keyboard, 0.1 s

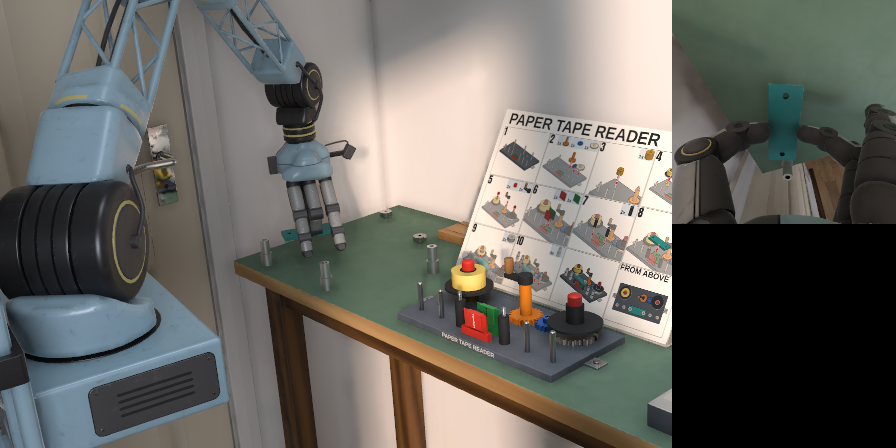R -102 569 1684, 1 100 1, 24 1 -97, 32, tips 0 -29 158, 30 110 169, 0 26 160, -30 103 173. Base. Camera 621, -3 32 95, 100 9 0

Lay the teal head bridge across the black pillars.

> d9 r6 s20 e3 x15 index 0 -1 1
